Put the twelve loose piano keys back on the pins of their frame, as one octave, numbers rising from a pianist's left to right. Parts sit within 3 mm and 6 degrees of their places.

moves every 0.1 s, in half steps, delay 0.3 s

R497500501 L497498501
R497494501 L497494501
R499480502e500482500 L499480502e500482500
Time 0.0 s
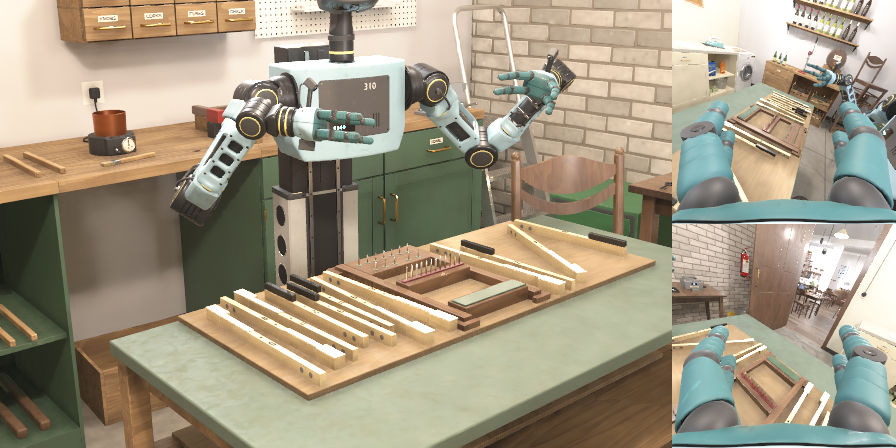C516 R510575673597507476478475406111t519434631i519566631m481566631r481434631e416624725 L607572759446507416418471550111t519566631i519434631m481434631r481566631e594621841

R499462502e500462500 L499462502e500464500
R499444502e501446498 L499444502e502446501
R497434503e501440494 L497434503e504440500
R497434503e501440494 L497434503e504440500
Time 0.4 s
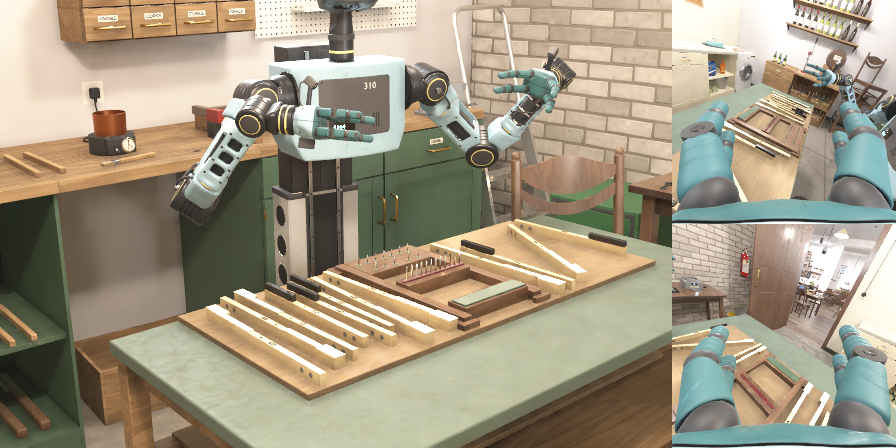C516 R510572673597507476478475406111t519434631i519566631m481566631r481434631e416621725 L607569759446507416418471550111t519566631i519434631m481434631r481566631e595618841

R497440501e500442496 L497440501e503444499
R499448502e499448502 L497448501e498448499
R499462502e500454509 L499460502e493454501
R499478502
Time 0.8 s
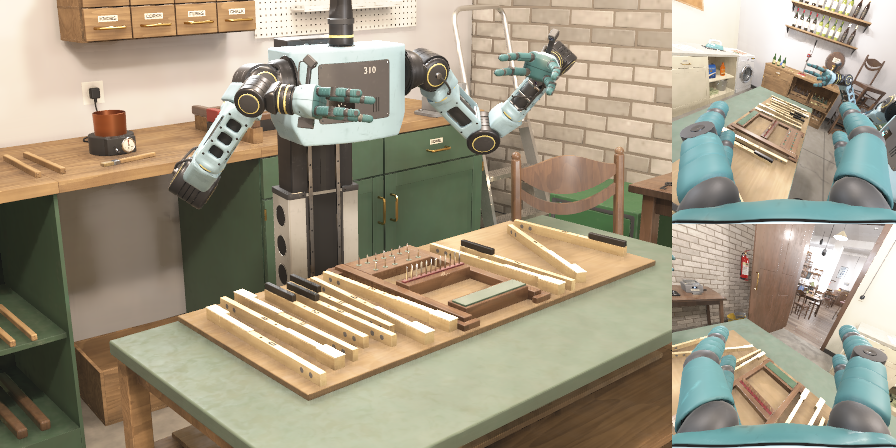C516 R509562673597507476478475406111t519434631i519566631m481566631r481434631e416611724 L607558759446507416418471550111t519566631i519434631m481434631r481566631e595608841

hold
L497498501
R497498501
hold
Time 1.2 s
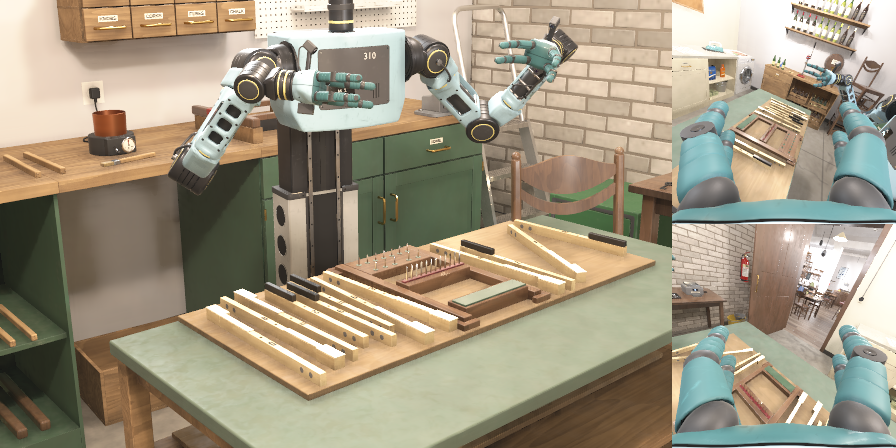C516 R510557673597507476478475406111t519434631i519566631m481566631r481434631e416605725 L607554759446507416418471550111t519566631i519434631m481434631r481566631e594602841

hold
hold
B502495504
B506483513
B512468525
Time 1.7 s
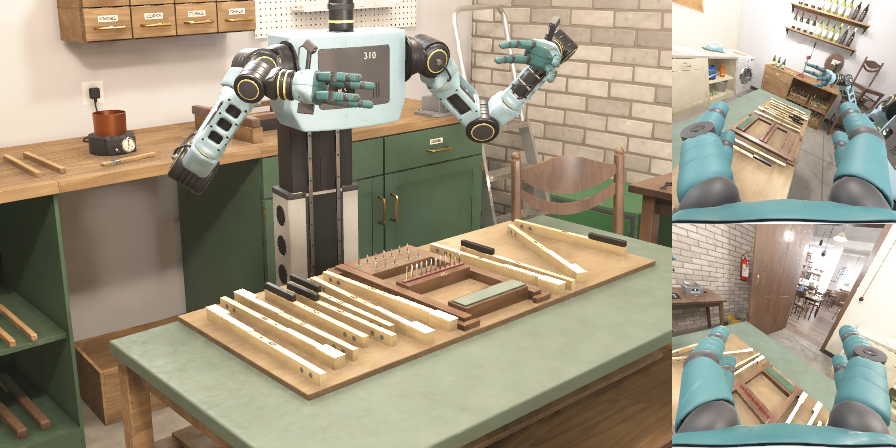C516 R510557673597507476478475406111t519434631i519566631m481566631r481434631e416605725 L607554759446507416418471550111t519566631i519434631m481434631r481566631e594602841

B517456534
B519449538
B519449538
B517455534
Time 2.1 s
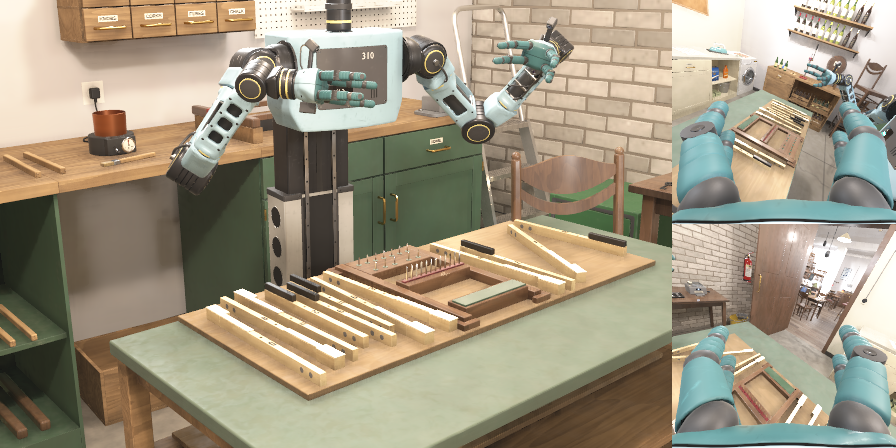C516 R511556668598507481483475405111t519434631i519566631m481566631r481434631e413606711 L604554759451506413416471546111t519566631i519434631m481434631r481566631e584602838

B513466526
B507481515
hold
hold
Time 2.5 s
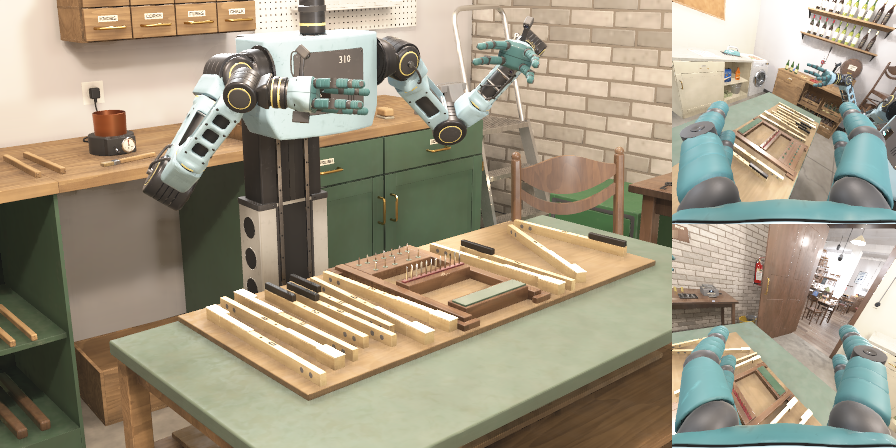C516 R509557651599507491493476403111t519434631i519566631m481566631r481434631e409605688 L592553751460507409411472536111t519566631i519434631m481434631r481566631e566602831

hold
hold
hold
hold
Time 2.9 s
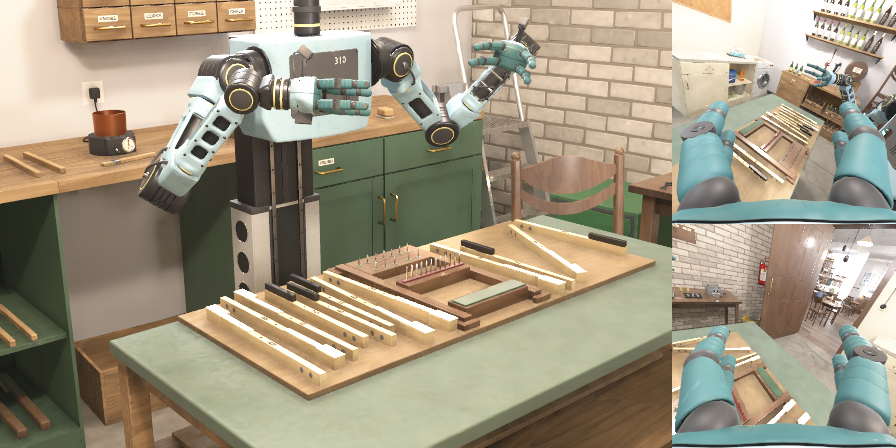C516 R510557651599507493495475403111t519434631i519566631m481566631r481434631e409605686 L592554752462507408411471535111t519566631i519434631m481434631r481566631e565602831

hold
hold
hold
hold
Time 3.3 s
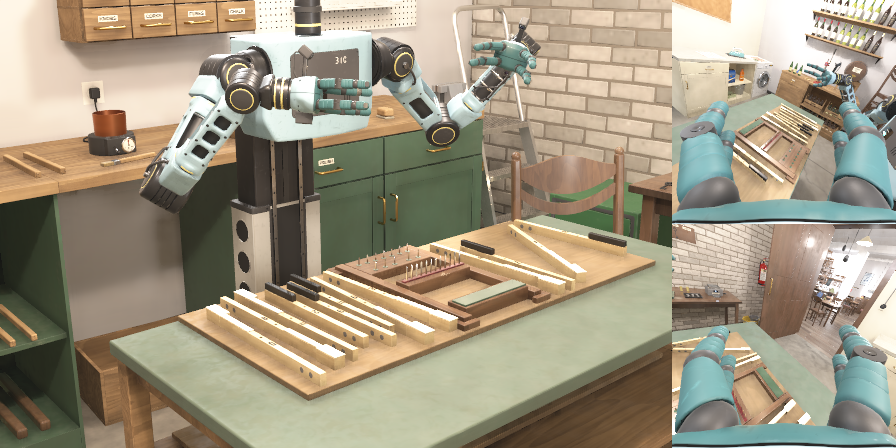C516 R510557650599507493495476403111t519434631i519566631m481566631r481434631e409605686 L592554751461507408411471535111t519566631i519434631m481434631r481566631e565602831

hold
R497502501506500501500t500506500i500494500m500494500r500506500 L496502498505500504500t500494500i500506500m500506500r500494500
R497506501514502504500t500512500i500488500m500488500r500512500 L496506494509498510500t500488500i500512500m500512500r500488500
R499514502526504505500t500512500 L494516489517496521500t500488500i500512500m500512500r500488500
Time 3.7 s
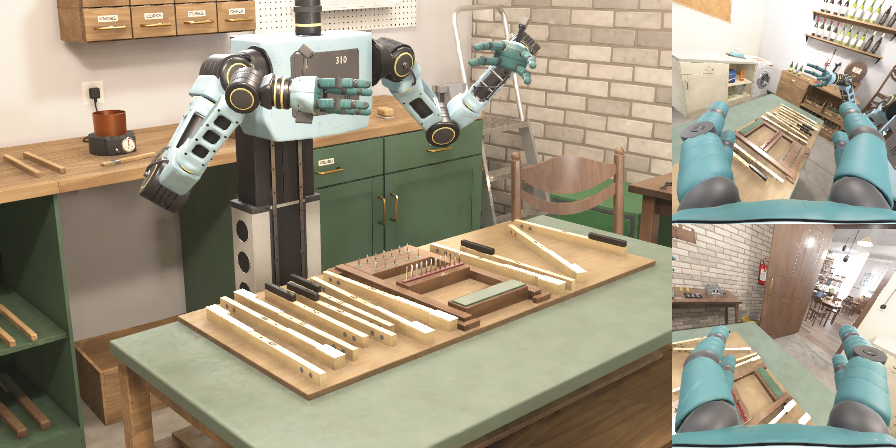C516 R510557651599507493495475403111t519434631i519566631m481566631r481434631e409605686 L592554752462507408411471535111t519566631i519434631m481434631r481566631e565602831

R501522503540506509500t500511500i500489500m500489500r500511500 L493524482526492531500t500489500i500511500m500511500r500489500
R502532501556510511500t500511500i500489500m500489500r500511500 L490536474538490543500t500489500i500511500m500511500r500489500
R502540501570514515500t500511500i500489500m500489500r500511500 L488542467545486552500t500489500i500511500m500511500r500489500
R502544501578518517500t500511500i500489500m500489500r500511500 L487548459551480559500t500489500i500511500m500511500r500489500
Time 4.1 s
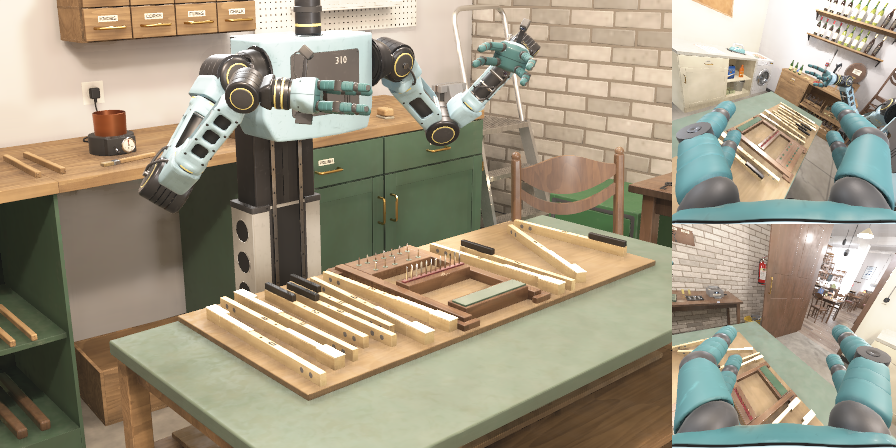C516 R510558651599510492494485401093t519446631i519555632m481555632r481445632e409605686 L591555750462510408413462532093t519554631i519445631m481445631r481555631e565601833

R502546501582522516500t500511500i500489500m500489500r500511500 L487550459553476563500t500489500i500511500m500511500r500489500
R504546502582526516500t500511500i500489500m500489500r500511500e501496492 L485552459553472563500t500489500i500511500m500511500r500489500
R504548502582528516500t500511500i500489500m500489500r500511500e506498492 L485554459553468563500t500488500i500511500m500511500r500489500
R504548502581532516500t500512500i500489500m500489500r500511500e508498491 L486552457552464562500t500488500i500512500m500512500r500488500
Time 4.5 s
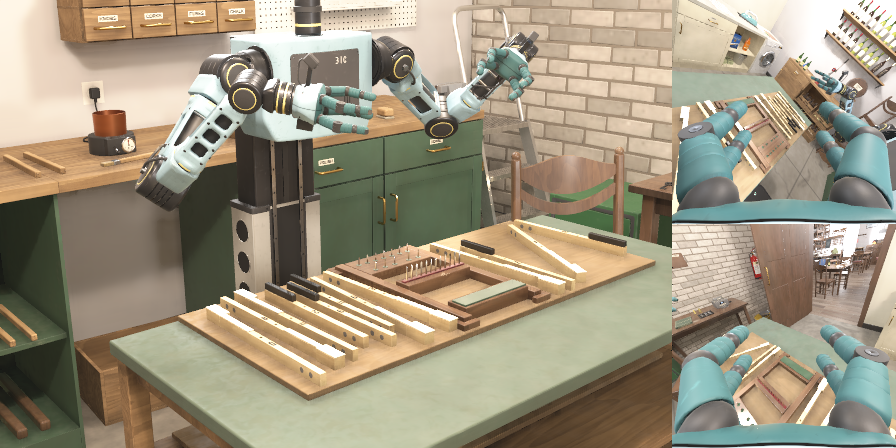C516 R511566651597522491485524404068t519459631i519543632m481543632r481457632e407603684 L590563744465523409428432511068t519541631i519457631m481457631r481543631e566595838

R502546501581536516500t500512499i500488499m500488499r500512499e510498491 L486552457550462561500t500488500i500512500m500512500r500488500
R502546501579538515500t500506499i500487499m500487499r500513499e513500490 L486552457548458560500t500494500i500512500m500512500r500488500
R504546502577540514500t500506500i500494500m500494500r500506500e517502490 L485552459546454559500t500494500i500506500m500506500r500494500
R504548502575544513500t500504500i500495500m500495500r500505500e521506492 L485552459545452557500i500506500m500506500r500494500
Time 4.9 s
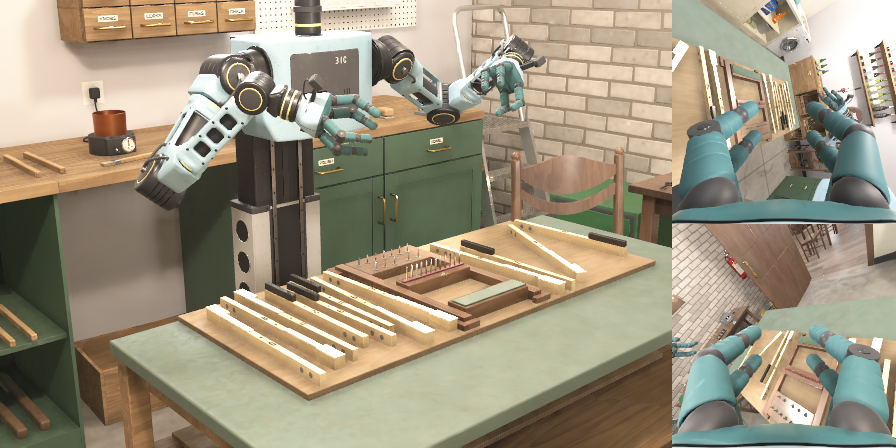C516 R512574651593536489467563430042t519473632i519531632m481531632r481469632e408603683 L588573737470538413459412475042t519527631i519469632m481469632r481531632e570587842

R504548502574548515500t500502499i500497499m500497499r500503499e525508493 L485552459543450556500t500495498i500506498m500506498r500494498
R504548502572550514500t500510496i500483494m500483494r500517494 L486552457542446553500t500489497i500516495m500516495r500484495
R504546502571552513500t500504499i500494498m500494498r500506498 L486552457540444553500t500499500i500502500m500502500r500498500
R504548502569556513500t500510497i500485495m500485495r500515495 L486552457539440550500t500502501
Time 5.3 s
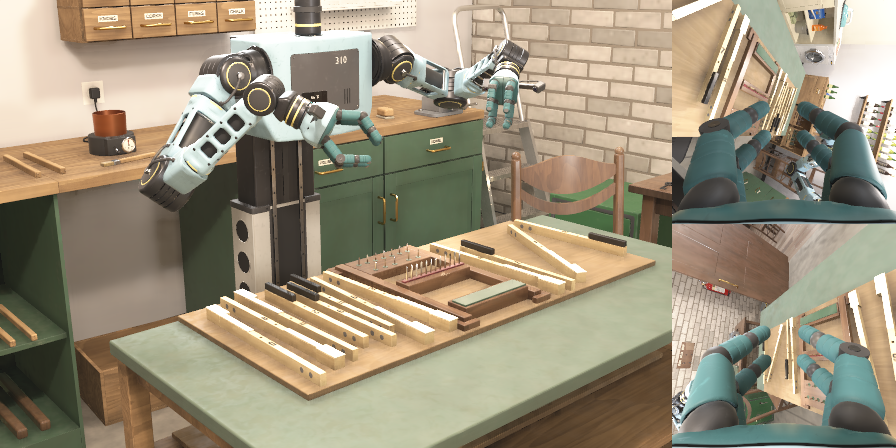C516 R513583650586549486449582474026t519480631i519522631m481522631r481478631e411604682 L586582729476552418501416446025t519520631i519478632m481478632r481522632e576576843

R504548502567558512500t500495503i500506503m500506503r500494503 L486552457537438549500
R504548502563560510500t500495502 L486552457536434546500
R504546502561562509500 L486552457533432545500
R504546502560566509500e546522509 L486552457532430542500e541398411
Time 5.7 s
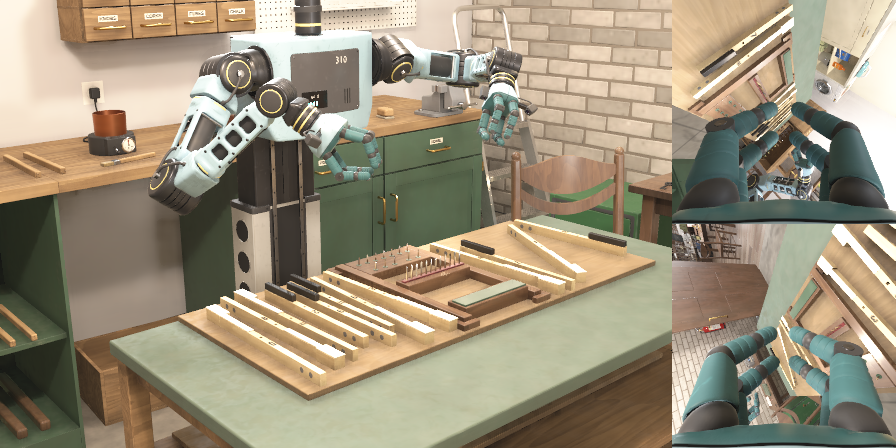C516 R514592650577562484443578526006t519488628i519510628m481510627r481490627e417606682 L584592722484565426544438436018t519517631i519483631m481483631r481517631e585561837

R504548502557568510500e551524514 L484552456530430541500
R505548502553570508500 L484552456527428538500
R505548502551570507500e539514506 L484550456525426537500
R505548502549572508500e519498491 L484552456522422534500
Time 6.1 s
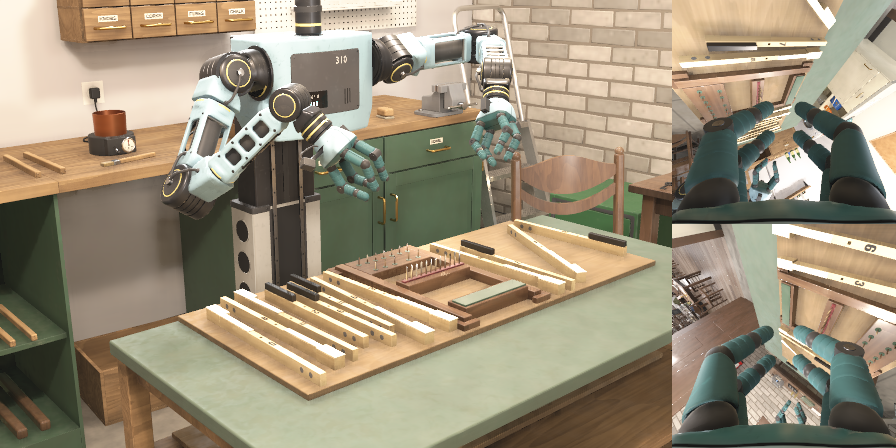C516 R514600650567572482458557570020t519481631i519518631m481518631r481482631e424610683 L583601715492576435581466451021t519519631i519482631m481481631r481519631e592543823

R504548502547574507500e505484474 L484552456521420531500e501448372
R504548500543578506500e497476466 L484552456518420528500e495460371
R504548502540578504500e497474466 L484552456517420525500
R504548502537580505500e504474467 L484550456514420523500e493508390
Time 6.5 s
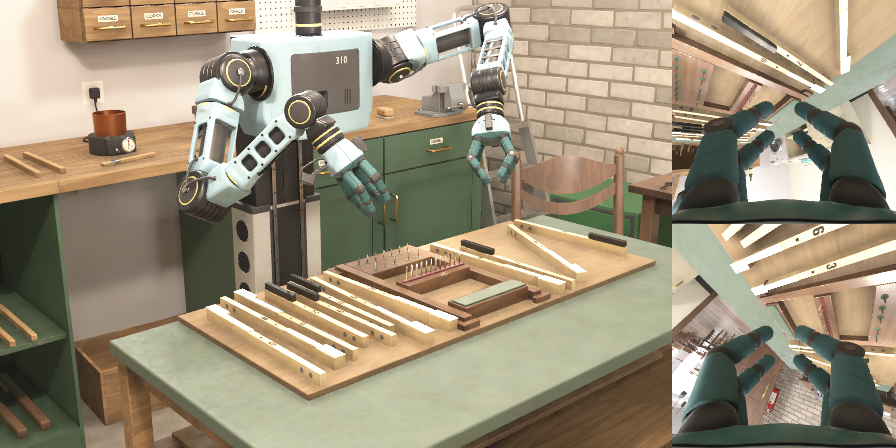C516 R515609650555581479491530595021t519481631i519519631m481519631r481481631e428610683 L581611707501584446599491488021t519519631i519481631m481481631r481519631e595533803

R504546502535580504500e507474468 L485546459511424520500e492522403
R504544502529576504500e513476471 L488540467507434514500e491526420
R504540502525570502500e513480475 L492532474504446511500
R504532502519558502500e511482479 L494520484504464506500
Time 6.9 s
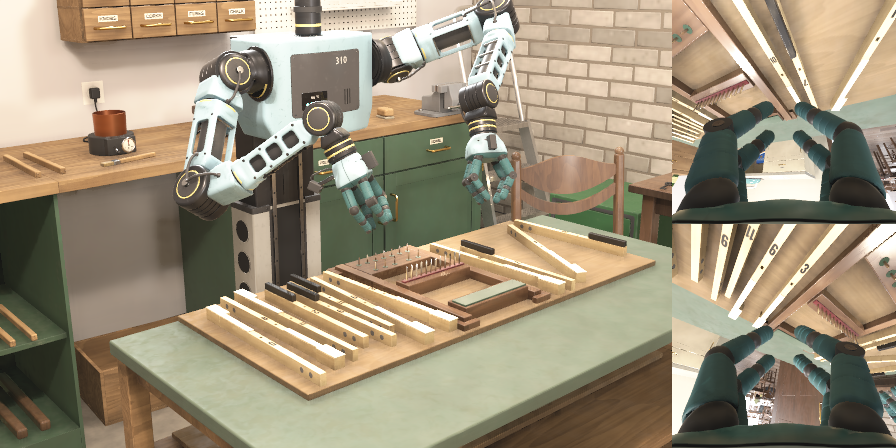C516 R516617650542588477535508593021t519481631i519519631m481519631r481481631e429606678 L579620700511590458594505534021t519519631i519481631m481481631r481519631e593531783

R501524503514544502500e510484482 L498510490502478505500e497516477
R499514502508528501500e505484485
R499506502504514500500e499486487
hold
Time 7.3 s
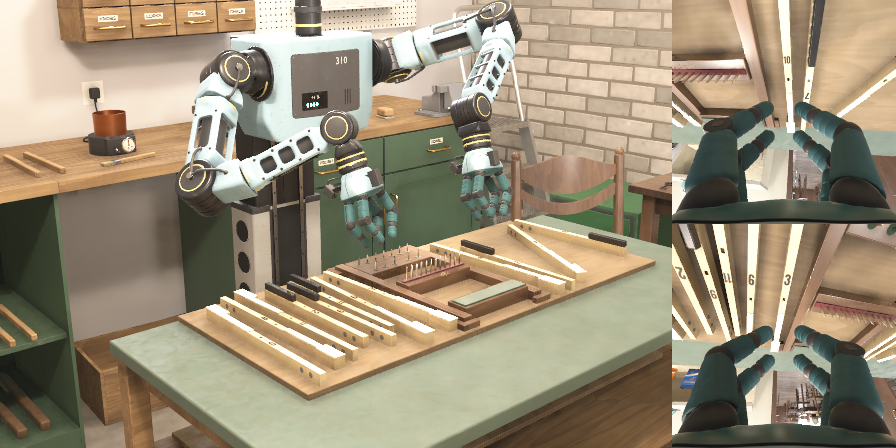C516 R517624650530592475569497573021t519481631i519519631m481519631r481481631e430603674 L578625695516592466579508561021t519519631i519481631m481481631r481519631e592534775

hold
hold
hold
hold
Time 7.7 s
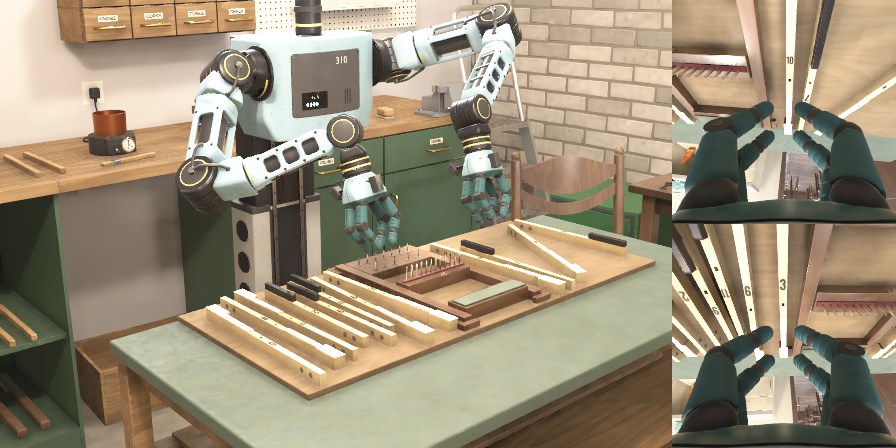C516 R517626650528593475575496566021t519481631i519519631m481519631r481481631e430601672 L578626695516593466577509563021t519519631i519481631m481481631r481519631e592535775

hold
R498498504
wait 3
R504500495503500503500i500499500m500499500r500501500
R513500486509500510500t500505498i500492497m500492497r500508497e530482481
R528504471518500519500t500501500i500499500m500499500r500501500e559468469
R541510457526500526500t500506498i500489496m500489496r500511496e590460465
